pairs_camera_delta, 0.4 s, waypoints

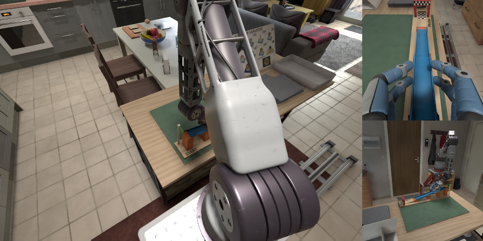R 193 -3 823, 62 18 76, 53 63 -58, 32, tips 18 -25 146, 18 24 146, -18 28 147, -18 -28 147. Base. Head -31 49. Camera 744, 0 -65 -76

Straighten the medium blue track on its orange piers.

position x=+2 y=-5 z=-6 rotation rx=+0.2 ry=-0.6 rz=-0.2 grip=+2 thumb thumb_x=+0 thumb_y=-1 thumb_z=+0 index index_x=+0 index_y=+1 index_z=+0 middle middle_x=+0 middle_y=-5 middle_z=-1 ring ring_x=+0 ring_y=+6 ring_z=-1 | base forward=+0 left=+0 turn_left=+0.0 | head pan=+0.2 tilt=+0.0
